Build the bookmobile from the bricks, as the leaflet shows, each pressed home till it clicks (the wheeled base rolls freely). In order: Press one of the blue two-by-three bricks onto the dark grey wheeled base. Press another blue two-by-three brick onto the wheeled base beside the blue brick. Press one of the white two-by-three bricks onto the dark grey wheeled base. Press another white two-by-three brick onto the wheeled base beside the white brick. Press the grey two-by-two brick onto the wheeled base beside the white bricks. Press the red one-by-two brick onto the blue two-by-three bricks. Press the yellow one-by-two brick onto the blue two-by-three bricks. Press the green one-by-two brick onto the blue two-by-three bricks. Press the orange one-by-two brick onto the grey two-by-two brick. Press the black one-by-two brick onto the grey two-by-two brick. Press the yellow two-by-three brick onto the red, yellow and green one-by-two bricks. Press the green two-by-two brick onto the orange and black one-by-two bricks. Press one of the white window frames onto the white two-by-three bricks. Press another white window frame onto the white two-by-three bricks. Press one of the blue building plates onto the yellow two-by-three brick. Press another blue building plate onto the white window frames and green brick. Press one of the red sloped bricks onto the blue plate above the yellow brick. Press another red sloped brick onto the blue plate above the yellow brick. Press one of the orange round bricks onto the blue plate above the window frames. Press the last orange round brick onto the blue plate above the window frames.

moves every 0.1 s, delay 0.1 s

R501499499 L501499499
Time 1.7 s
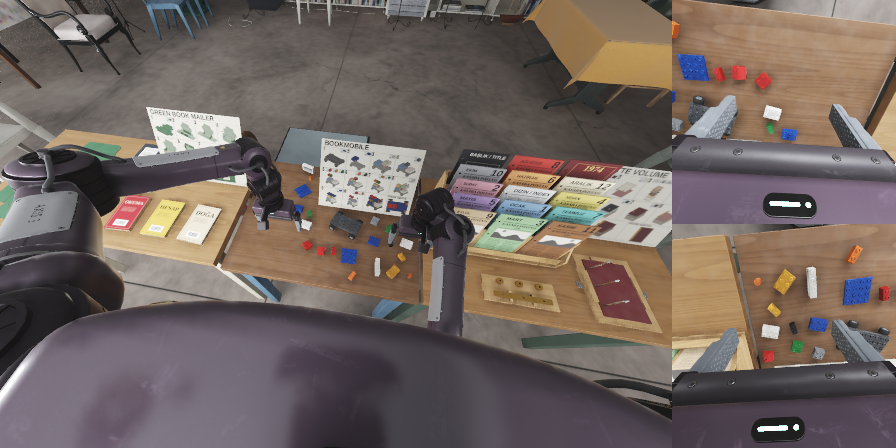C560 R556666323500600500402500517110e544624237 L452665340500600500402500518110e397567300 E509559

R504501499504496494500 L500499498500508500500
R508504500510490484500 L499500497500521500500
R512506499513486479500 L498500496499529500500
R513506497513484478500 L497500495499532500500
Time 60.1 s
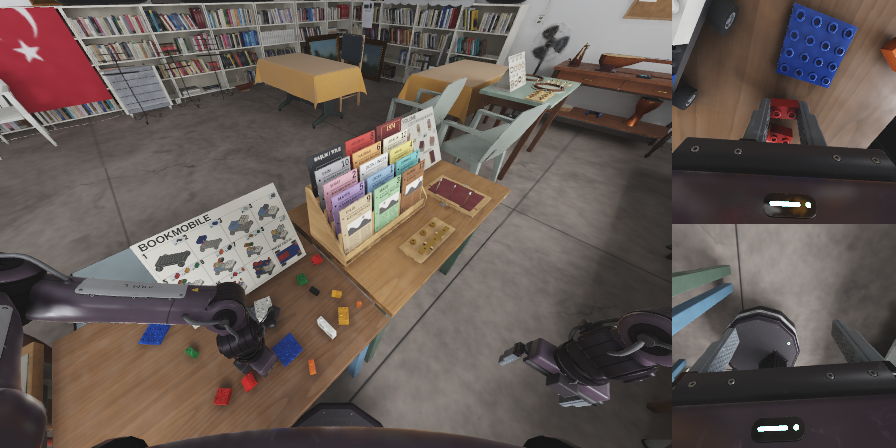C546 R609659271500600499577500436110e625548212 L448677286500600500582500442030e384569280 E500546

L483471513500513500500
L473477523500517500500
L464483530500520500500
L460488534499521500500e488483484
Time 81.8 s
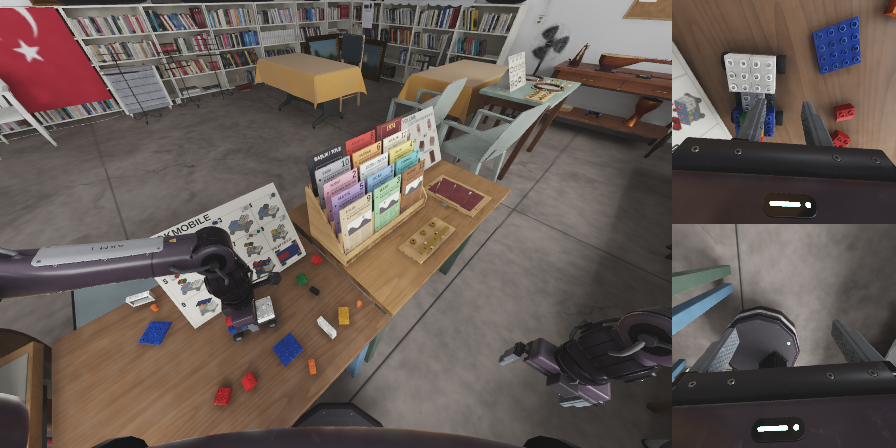C546 R609659271500600499577500436110e625547212 L443659306499600500533500406046e382559280 E500546

L544508473500503499500
L543508473500503500500
L543508474500503500500
L542509475500503499500
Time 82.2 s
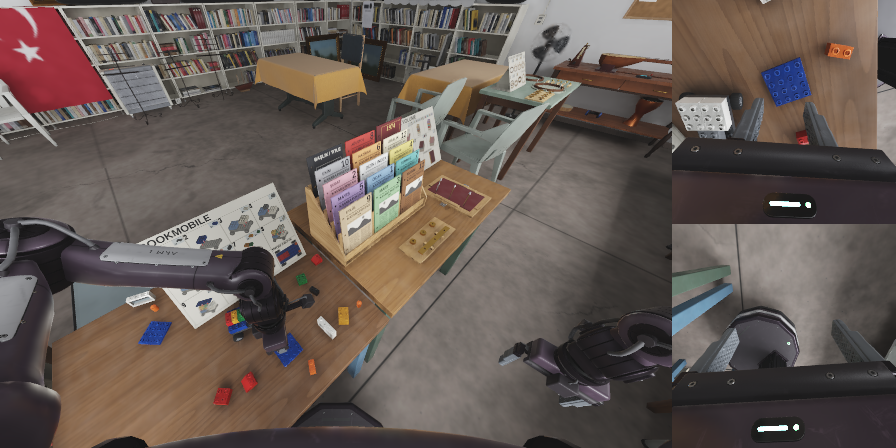C546 R609659271500600499577500436110e625547212 L463663294499600500529500404046e396564292 E500546

L536510478500503499500
L528509482
L518508488500501500500
L509507494
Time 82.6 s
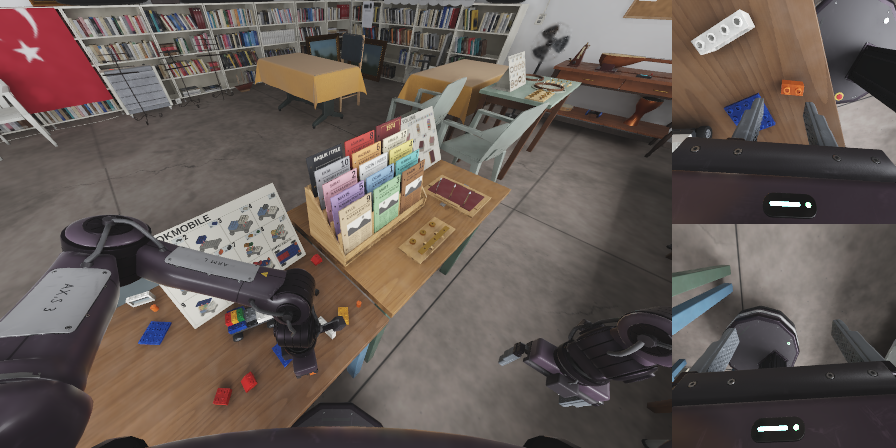C546 R609659271500600499577500436110e624547212 L479667285500600500525500403046e412571299 E500546

L503504497500501499500
hold
hold
hold
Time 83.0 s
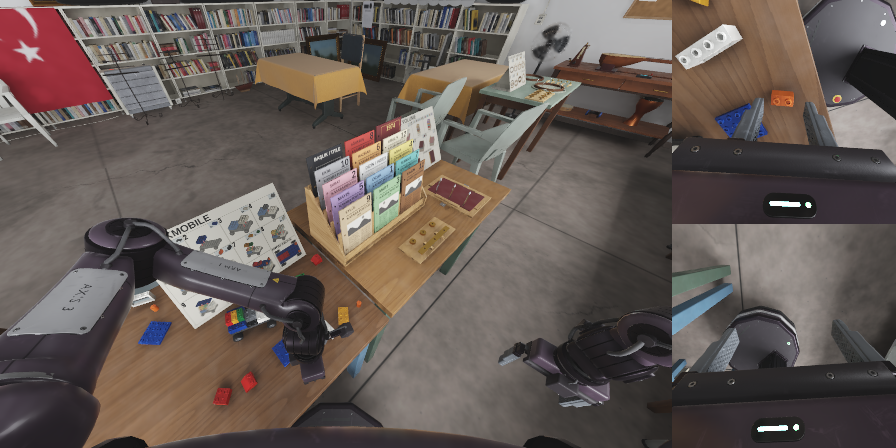C546 R609659271500600499577500436110e624547212 L482669283500600500524500403046e415573300 E500546

hold
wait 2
L498500499
hold
hold
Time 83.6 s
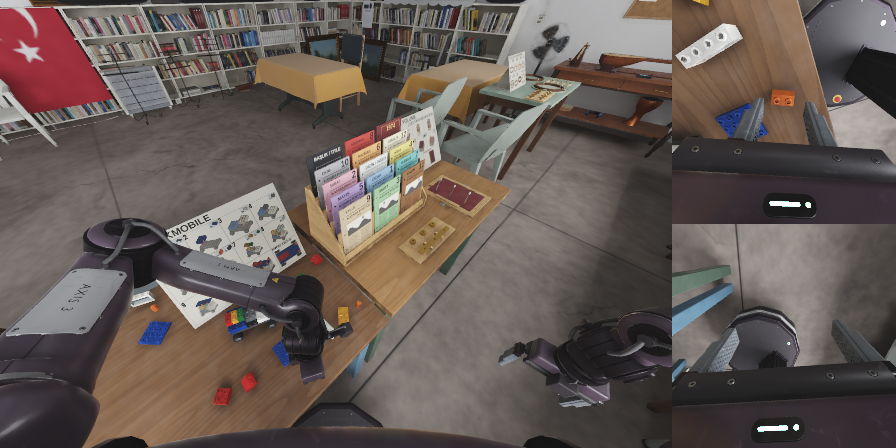C546 R609659271500600499577500436110e624547212 L481669283500600500524500403046e415573300 E500546

L499499499
hold
L499505500
L498516500
L499522500
L499520500
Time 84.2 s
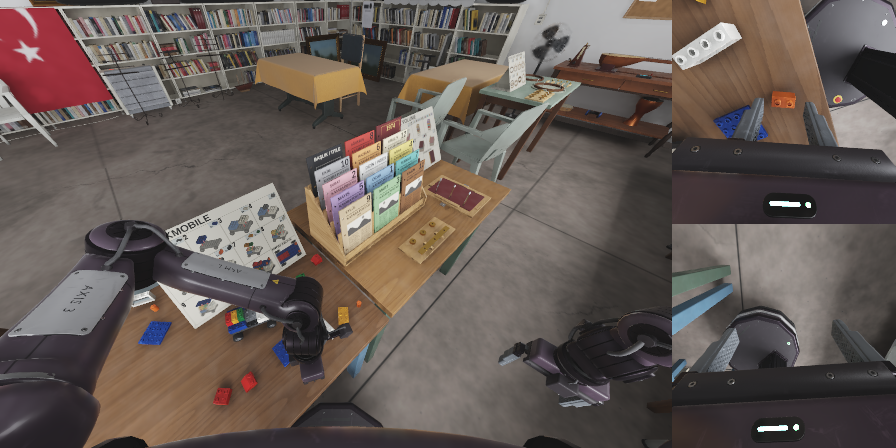C546 R609659271500600499577500436110e624547212 L481673283500600500524500403046e415575300 E500546

L499515499
L499510498
L499505499
hold
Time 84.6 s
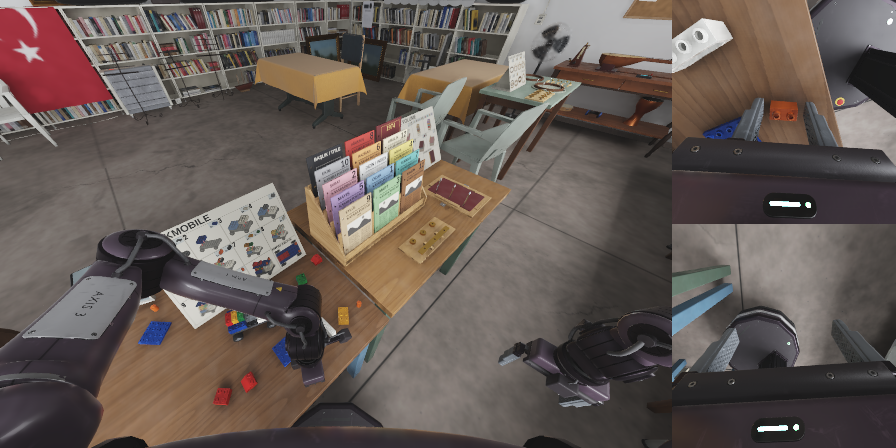C546 R609659271500600499577500436110e624547212 L481680283500600500524500403046e416579299 E500546

hold
L499500499500500500460
L499500499500500500460
L500500499500500500460
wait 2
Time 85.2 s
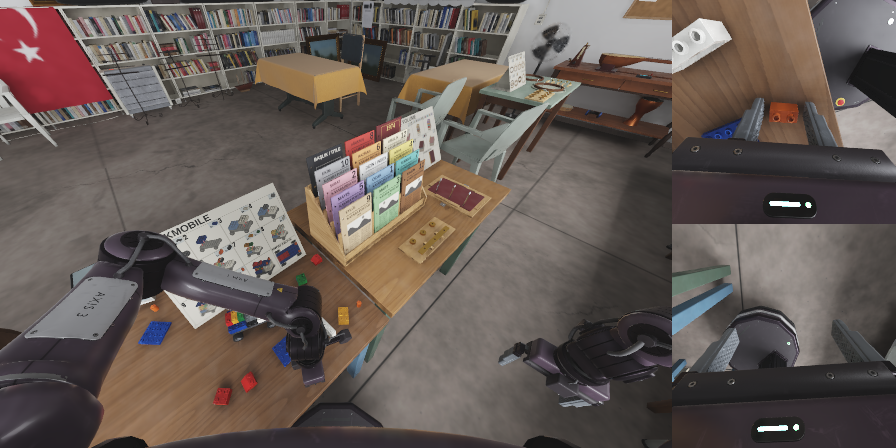C546 R609659271500600499577500436110e624547212 L481681283500600500524500403038e416579299 E500546

L499499499500500500469
L499498499
L499493500
L497487501
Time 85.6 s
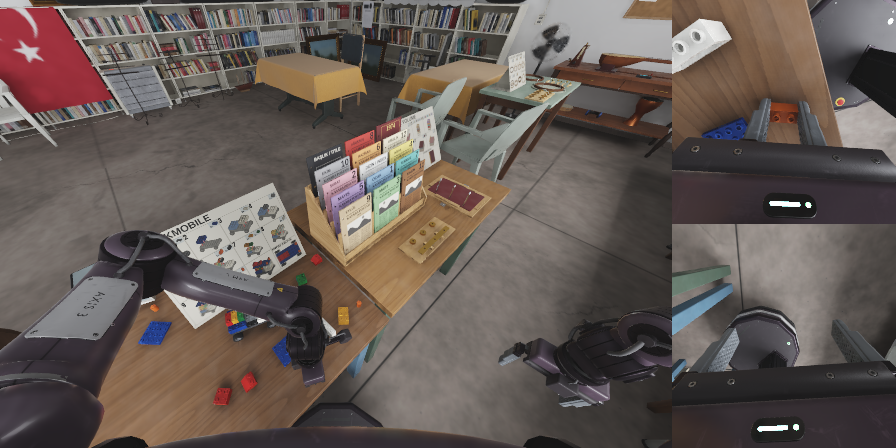C546 R609659271500600499577500436110e624547212 L481680283500600499524499403030e416579299 E500546

L489481506501499500500
L479477512501498500500
L469478518500497500500
L461481523499497500500
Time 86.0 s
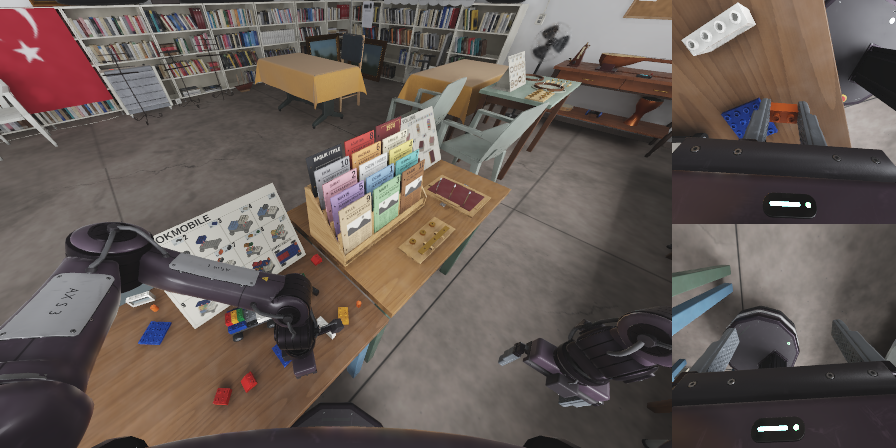C546 R609659271499600499577500436110e624547212 L475671288500600500526500403030e410574298 E500546

L458484525499497500500e463477482
L458485525500497500500
L458486525500497500500
L458487526500497500500
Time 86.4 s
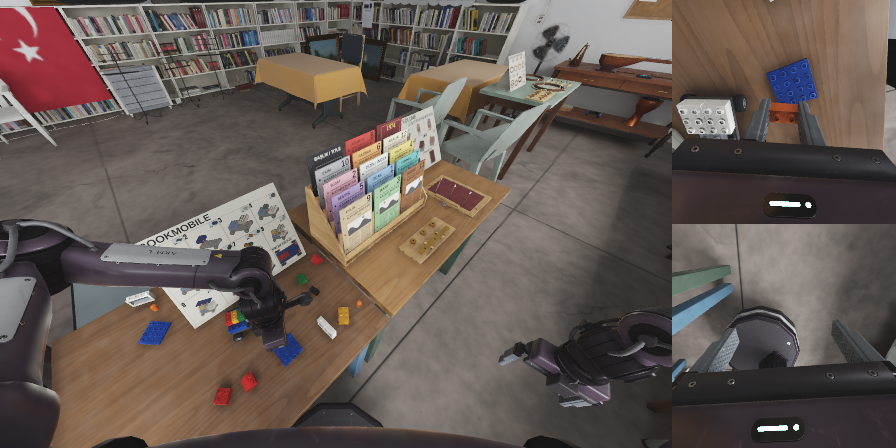C546 R609659271500600499577500436110e625547212 L457664299500600500531500405030e393564290 E500546

L458488526500497500500
L458489526500497500500
L463493522500497501500
L470497517501497501500
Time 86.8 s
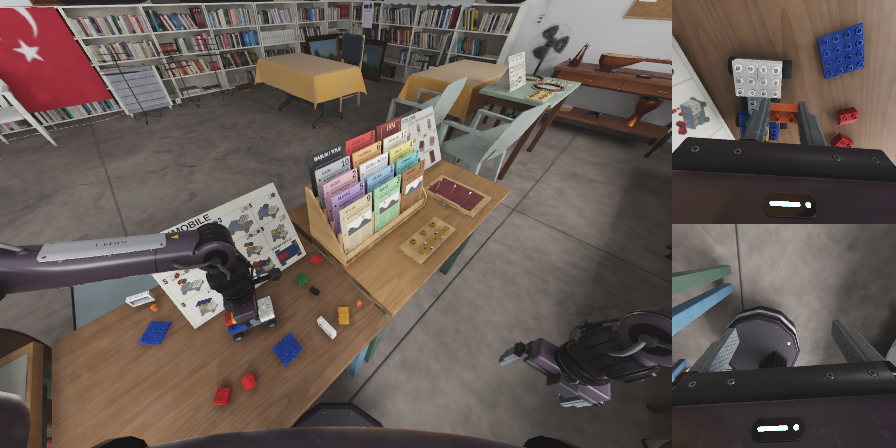C546 R609659271500600499577500436110e625547212 L439659311501600499535499406030e382558279 E500546

L481501511
L490504506
L495505502
L498503500
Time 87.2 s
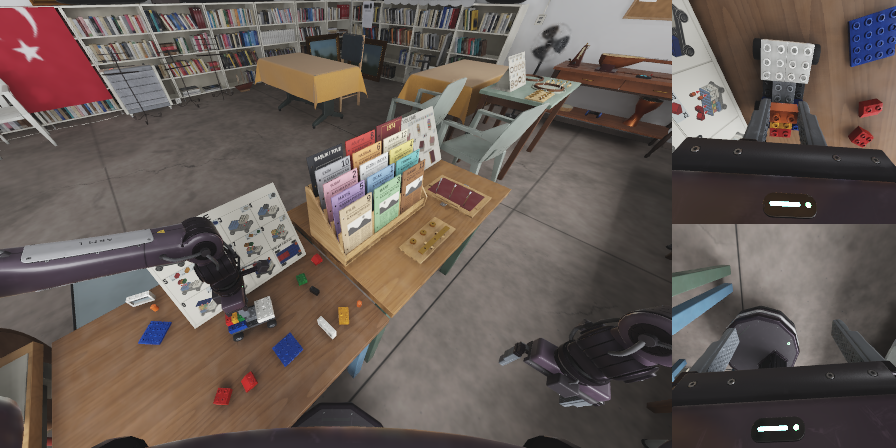C546 R609659271500600499577500436110e625547212 L432660316500600500537500407030e379558276 E500546

L500501499
hold
hold
L501502499
L502504500
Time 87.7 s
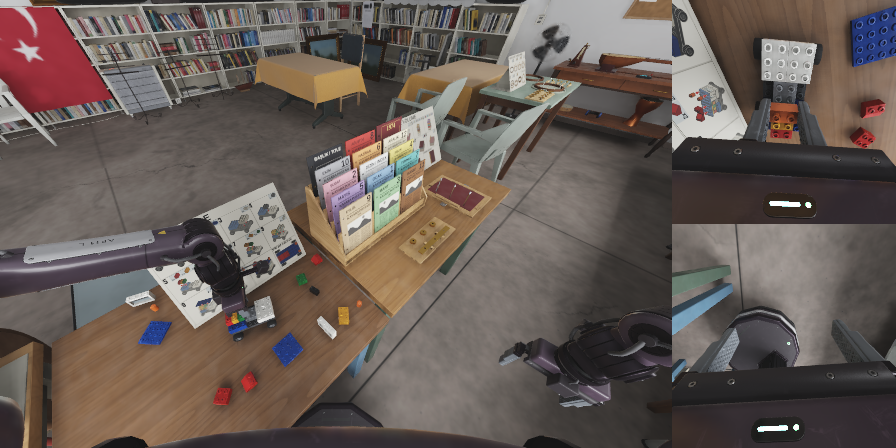C546 R609659271500600499577500436110e625547212 L432661316500600500537500407030e379558276 E500546

L501507500
L500510499
L499509499500500500500
L498506499
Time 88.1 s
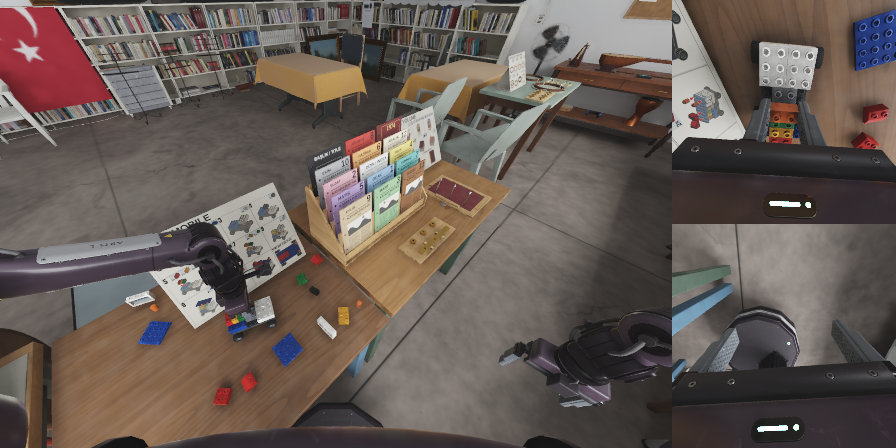C546 R609659271500600499577500436110e625547212 L432664316500600500537500407030e380560277 E500546

L498503498
L498502498
L499502499
L499503499e503497504
